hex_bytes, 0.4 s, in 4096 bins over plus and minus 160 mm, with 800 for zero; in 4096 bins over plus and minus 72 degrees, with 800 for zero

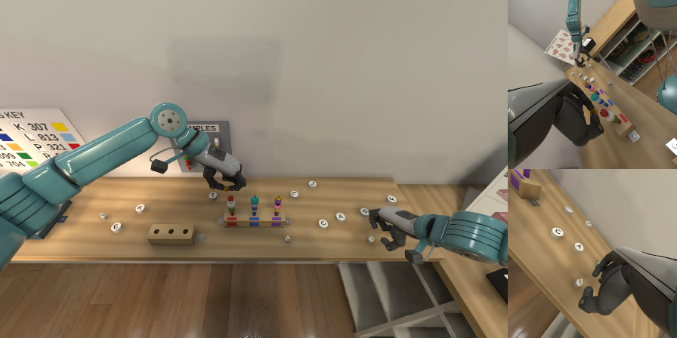R 345 517 258, 0 100 0, -17 0 99, 14, tips 17 26 106, 17 68 108, 7 44 74. L -69 405 329, 0 100 0, -100 0 8, 3, tips 18 -34 106, 18 -58 108, 6 -44 63. Base. Head 0 45. Camera 549, 0 71 71, 100 0 0

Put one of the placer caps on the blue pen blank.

800800800800800800D9D8008008008008008008008008007E14EA7ED7F980097EFEE800800800800800800800800800800800800800800
